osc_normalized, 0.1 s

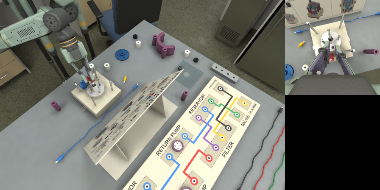R 643 -203 124, 50 -12 -86, -23 -97 0, 15. Base. Camera 1098 -389 783, -29 37 -88, 75 66 3

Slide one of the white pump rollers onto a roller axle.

[0.033, 0.091, 0.056, -0.006, 0.012, 0.001, 0.26, 0.000, 0.000, 0.000]
